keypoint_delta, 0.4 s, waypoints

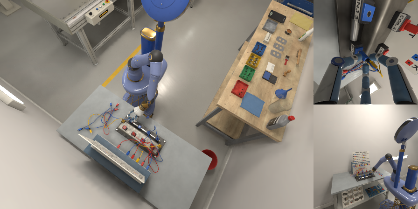R -123 1215 356, -58 70 -41, -56 -71 -42, 22, tips 0 -19 147, 16 9 146, -16 10 146. Base. Camera 1315, 7 92 38, 100 -7 0

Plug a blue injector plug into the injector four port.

R497499499496494496505506503t500498500i489494497m510494497 B500500500
